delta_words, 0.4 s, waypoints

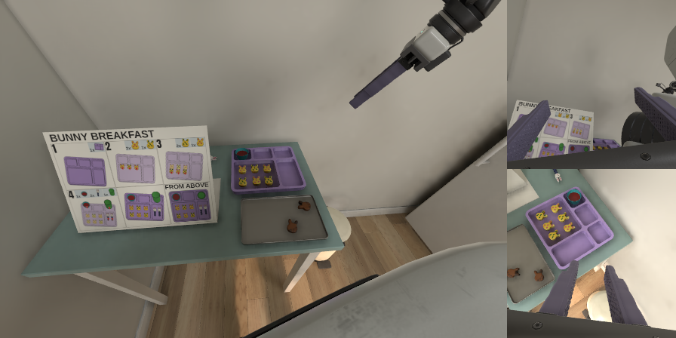R 280 186 450, -40 87 30, 60 0 80, 40. L -345 109 -183, 21 -24 95, 88 -37 -29, 128. Base. Head -20 45. Camera 1357, 0 71 71, 100 0 0

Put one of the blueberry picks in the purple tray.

R left 1 tipaway 0 L near 1 B456496608
